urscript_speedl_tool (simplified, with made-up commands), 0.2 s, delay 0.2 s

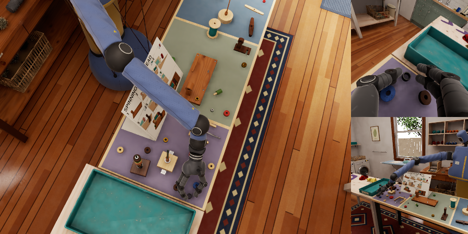R 116 1385 159, -9 62 -78, -95 -29 -12, 33, tips 0 -29 176, 15 27 178, -15 26 178. Base. Camera 1430, 3 93 36, 100 -3 0

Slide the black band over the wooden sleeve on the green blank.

speedl(in_tool([-0.009, -0.001, 0.018, 0.00, 0.00, 0.00]), a=5)
rq_move(218)
set_thumb([0.000, 0.025, -0.005])
set_index([0.000, -0.018, -0.003])
set_middle([0.000, -0.013, -0.002])
set_base([0.000, 0.000, 0.00])
